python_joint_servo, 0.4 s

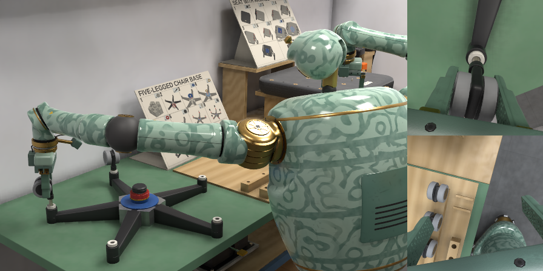R joints 157 62 -113 115 149 -124 132, 477 -329 274, 18 -15 -97, -64 -77 0, 110. L joints 129 71 -122 50 132 -102 80, 501 677 100, 1 4 -100, -95 32 0, 42. Torso joints 173. Base. Camera -994 944 758, 84 -43 -32, -45 -89 0
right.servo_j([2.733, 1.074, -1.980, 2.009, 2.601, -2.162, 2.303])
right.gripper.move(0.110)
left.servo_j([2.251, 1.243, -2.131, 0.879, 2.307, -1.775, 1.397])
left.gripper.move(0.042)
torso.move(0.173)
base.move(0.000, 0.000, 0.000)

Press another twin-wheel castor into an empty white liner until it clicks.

left.servo_j([2.234, 1.243, -2.128, 0.880, 2.303, -1.755, 1.388])
left.gripper.move(0.032)
